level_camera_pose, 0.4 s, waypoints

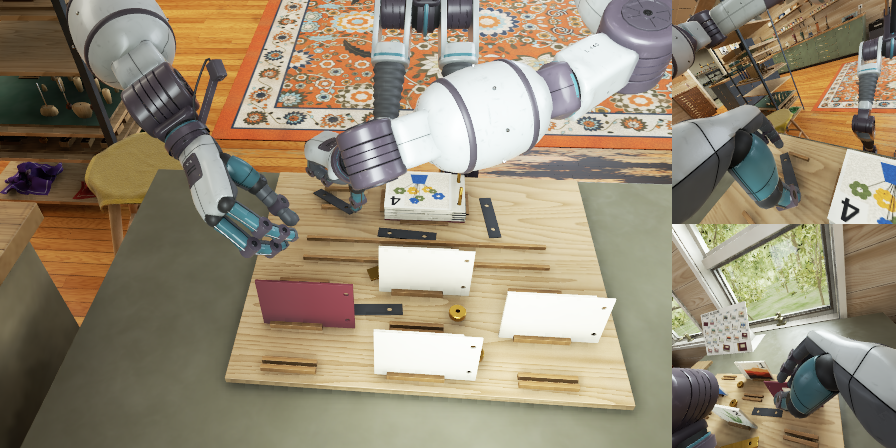R -105 597 611, 76 65 -8, -11 1 -99, 16, tips 21 40 153, 30 76 154, 6 76 154. L -36 714 823, 1 97 25, 66 18 -73, 48, tips 21 -11 153, 22 -105 155, 9 -54 93. Base. Camera 772, -4 70 71, 100 5 0
R474649403576565492489501401016t500500500i500500500m500500500 L491679456501597525566518427048t500500500i500500500m500500500 B500500500

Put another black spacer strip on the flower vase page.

R474649403576564492489501401016 L480678468502597525566517427048
